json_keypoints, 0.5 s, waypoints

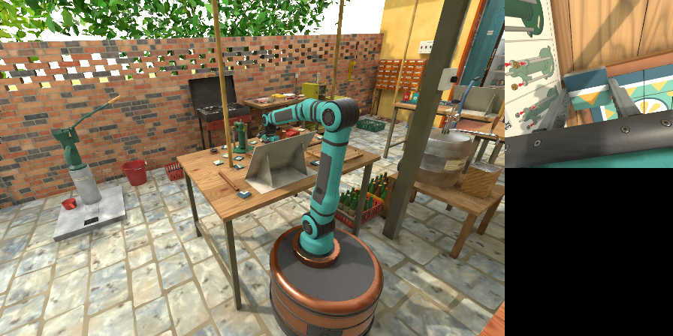R 534 -51 97, 0 1 -100, 99 16 0, 57. Base. Camera -573 795 697, 75 -48 -45, -55 -83 -5
{"arm": {"points": [534.4, -51.9, 217.0, 496.1, -57.0, 97.0, 572.1, -44.3, 97.0]}, "base": [0.0, 0.0, 0.000]}

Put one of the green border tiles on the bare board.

{"arm": {"points": [480.4, -259.1, 221.0, 445.4, -257.8, 101.3, 513.5, -260.0, 100.8]}}
